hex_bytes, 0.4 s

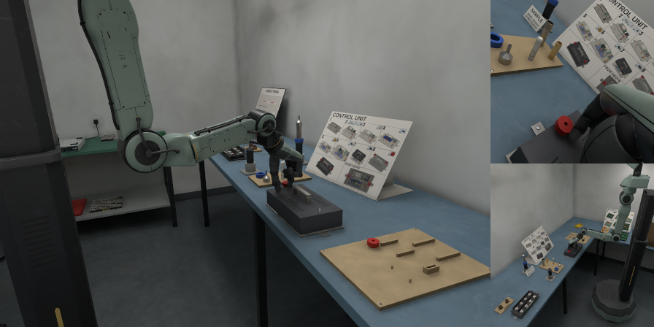R 115 371 1015, 0 100 0, 72 0 69, 22, tips 19 28 149, 20 86 150, 8 53 90, -13 48 80. Base. Camera 1255, -1 27 96, 100 5 0

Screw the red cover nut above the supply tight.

95F7DB806800800800D0C8008008007F97F0800800800800800800800800800800
